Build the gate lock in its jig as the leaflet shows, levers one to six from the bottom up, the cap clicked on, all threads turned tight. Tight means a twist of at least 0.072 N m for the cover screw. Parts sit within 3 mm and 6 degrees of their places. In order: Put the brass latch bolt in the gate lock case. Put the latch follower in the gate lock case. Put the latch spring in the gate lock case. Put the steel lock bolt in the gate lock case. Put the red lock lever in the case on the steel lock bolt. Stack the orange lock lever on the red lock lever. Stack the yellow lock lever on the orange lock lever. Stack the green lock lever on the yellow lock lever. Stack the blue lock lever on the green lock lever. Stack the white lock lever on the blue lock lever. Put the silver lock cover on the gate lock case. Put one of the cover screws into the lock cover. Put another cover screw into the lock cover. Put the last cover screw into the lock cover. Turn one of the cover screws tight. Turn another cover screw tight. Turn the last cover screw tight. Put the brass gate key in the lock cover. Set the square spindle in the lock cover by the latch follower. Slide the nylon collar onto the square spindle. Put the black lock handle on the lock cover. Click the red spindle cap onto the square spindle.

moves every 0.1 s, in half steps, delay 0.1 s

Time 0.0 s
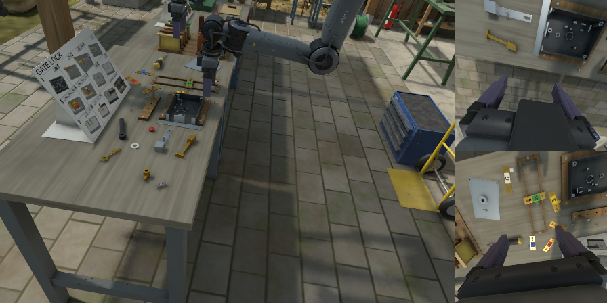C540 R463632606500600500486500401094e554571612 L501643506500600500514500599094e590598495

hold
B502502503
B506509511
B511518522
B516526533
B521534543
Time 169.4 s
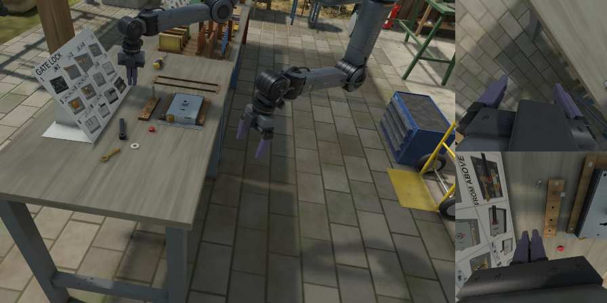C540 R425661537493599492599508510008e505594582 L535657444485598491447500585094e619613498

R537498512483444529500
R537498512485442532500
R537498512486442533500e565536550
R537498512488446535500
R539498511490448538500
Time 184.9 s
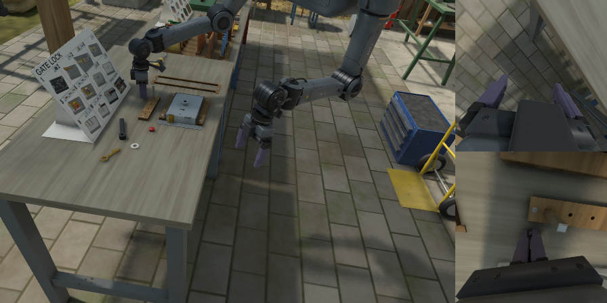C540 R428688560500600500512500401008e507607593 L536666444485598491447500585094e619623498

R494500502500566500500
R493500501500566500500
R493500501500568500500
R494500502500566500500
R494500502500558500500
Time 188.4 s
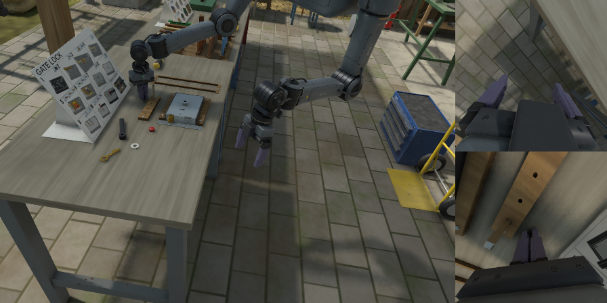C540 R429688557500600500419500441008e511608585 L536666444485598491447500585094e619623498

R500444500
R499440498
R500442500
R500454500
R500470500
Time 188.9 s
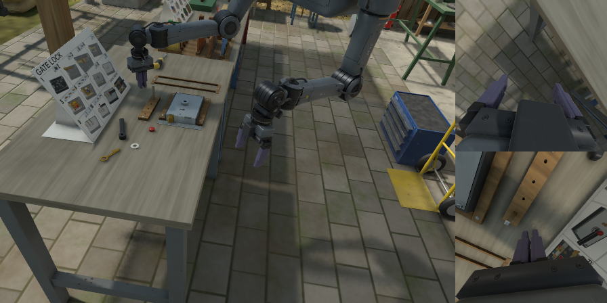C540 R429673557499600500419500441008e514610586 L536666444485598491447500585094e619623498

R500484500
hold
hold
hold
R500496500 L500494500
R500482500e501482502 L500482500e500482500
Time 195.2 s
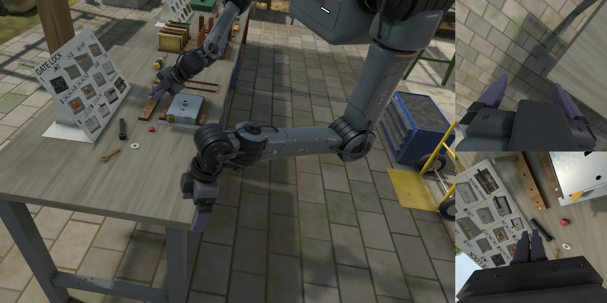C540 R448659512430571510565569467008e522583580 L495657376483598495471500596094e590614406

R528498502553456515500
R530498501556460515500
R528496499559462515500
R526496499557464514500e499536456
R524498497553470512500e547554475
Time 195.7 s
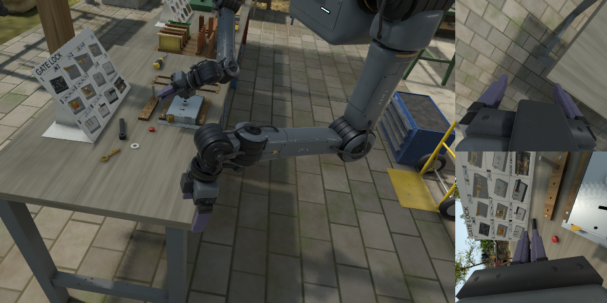C540 R455658513417555511555577531008e511583572 L495657375483598495471500596094e590614406

R526498499547476512500e586562491
R525498502549476513500e600556495
R524496503557474514500e600548492
R528494502562474513500e592542486
R530494501564478513500e582534481
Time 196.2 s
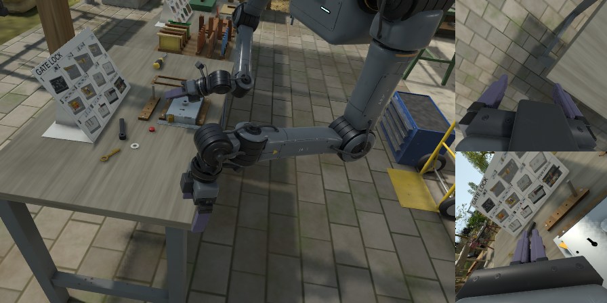C540 R462657513409539513534554577008e532597568 L495657376483598495471500596094e590613406

R530500501566480514500e572528476
R528510499566480514500e566526472
R524526497557484511500e562524464
R516554497538492507500e558526451
R507570499518496503500e550524445
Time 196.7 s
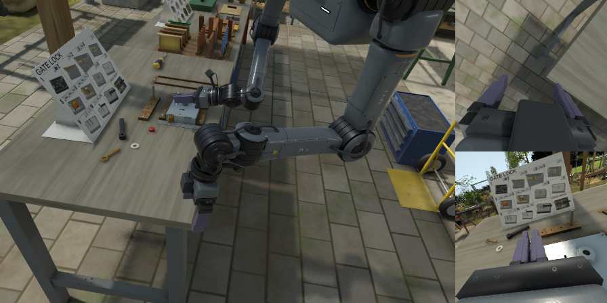C540 R469660513403520514515505599008e552605561 L495657376483598495471500596094e590614406

R504562499e537518454
R501540502502500499500e523510469
R500518500
R500504500
hold
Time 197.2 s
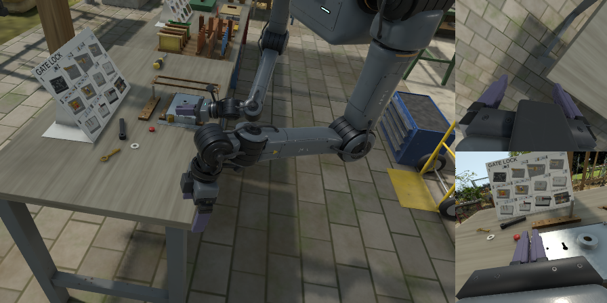C540 R470672512403519514514500599008e560609551 L495657375483598495471500596094e590614406

hold
hold
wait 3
R502502514e511498506
R504504529e521496511
R506506534e518494514
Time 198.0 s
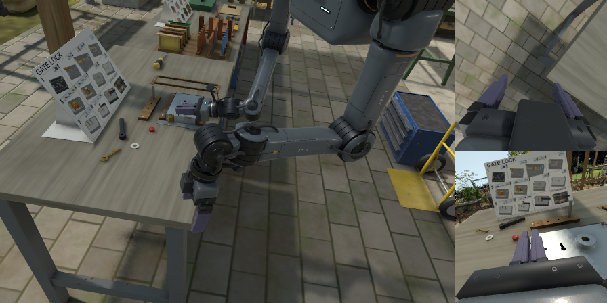C540 R470672515403519514514500599008e561609551 L495657375483598495471500596094e590614406

R505504530
R503502516
R501502504
R500504500
R500508500
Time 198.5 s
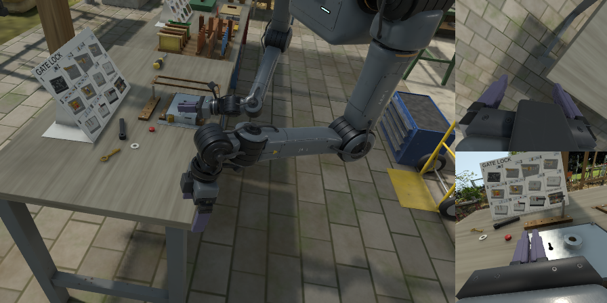C540 R471673520403519514514500599008e564608554 L495657376483598495471500596094e590614406

R500510500
R499510498
hold
hold
hold
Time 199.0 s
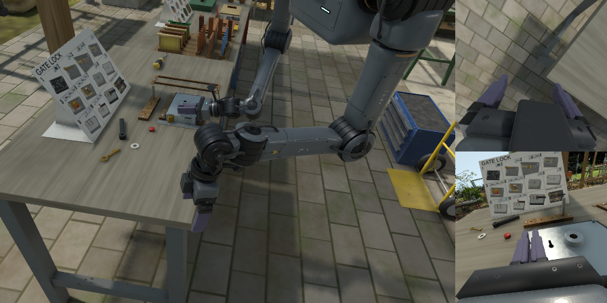C540 R471675520403519514514500599008e563608553 L495657376483598495471500596094e590614406

hold
R501500502
hold
R501500502
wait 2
R500504500
R500508500
R500508500
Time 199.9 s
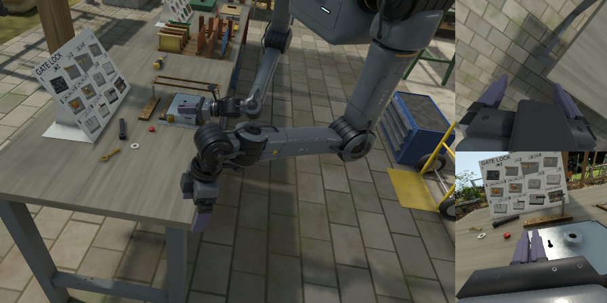C540 R471676520403519514514500599008e564608553 L495657376483598495471500596094e590614406

hold
hold
hold
R503500500
R503494500
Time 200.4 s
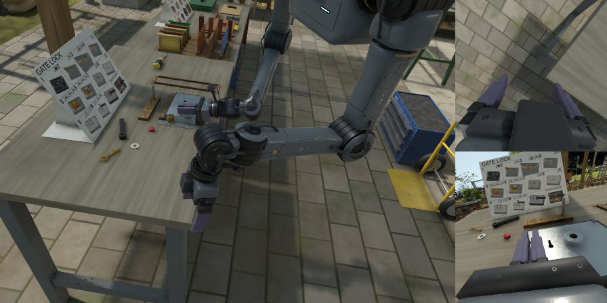C540 R471676520403518514514500599008e563608552 L495657376483598495471500596094e590614406

R503496500500500500500
hold
R501502502
hold
hold
R500506500
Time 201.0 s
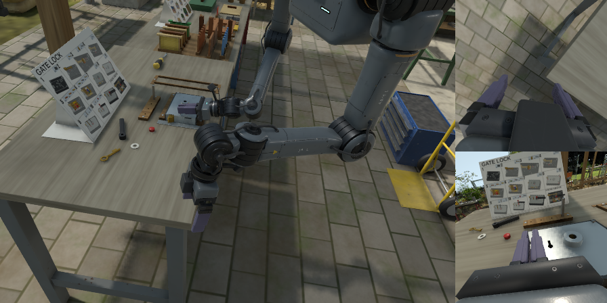C540 R471675520403518514514500599008e564608553 L495657375483598495471500596094e590614406

R500508500
hold
R503506500
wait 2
R503500500
R503494500
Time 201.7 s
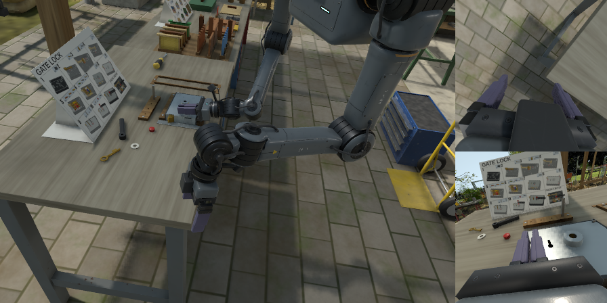C540 R471676520403518514514500599008e564608552 L495657376483598495471500596094e590614406

R502496499
R500500497
R499502498
hold
R500500500
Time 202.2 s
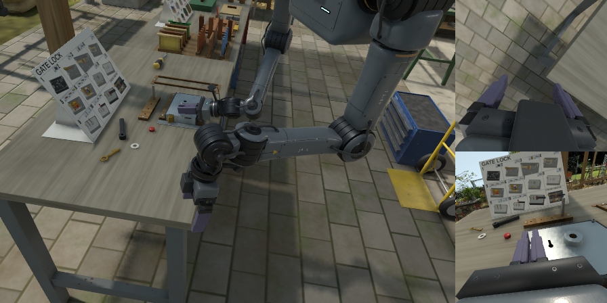C540 R472675520403519514514500599008e564608552 L495657376483598495471500596094e590614406

hold
hold
R500504500
R500508500
hold
hold
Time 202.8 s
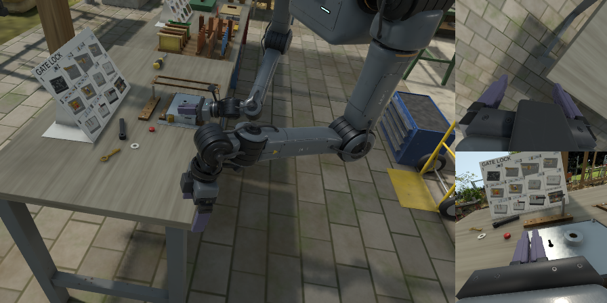C540 R471676520403518514514500599008e564608552 L495657376483598495471500596094e590613406

hold
R500500500
R502494499
R503494500
R501500502
R501504502
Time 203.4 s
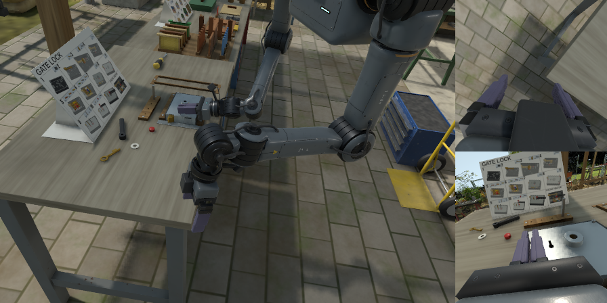C540 R472675520403519514514500599008e564608553 L495657376483598495471500596094e590614406

hold
hold
hold
R502504499
R502508499
hold
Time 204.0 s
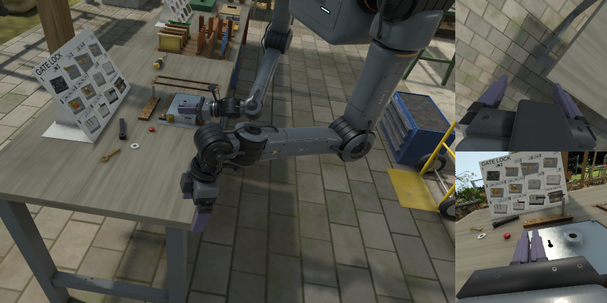C540 R472676520403518514514500599008e564608552 L495657376483598495471500596094e590614406

hold
hold
R500498500
R500494500
hold
R498502501
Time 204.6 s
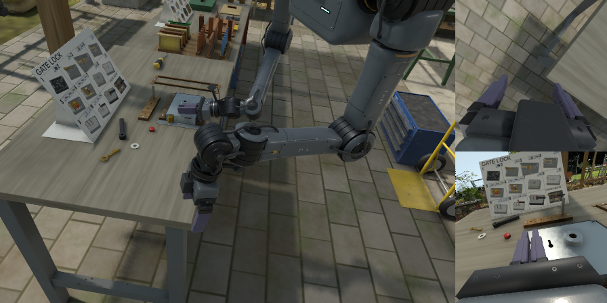C540 R472675520403519514514500599008e564608553 L495657376483598495471500596094e590614406

hold
hold
hold
R500504500
R500508500
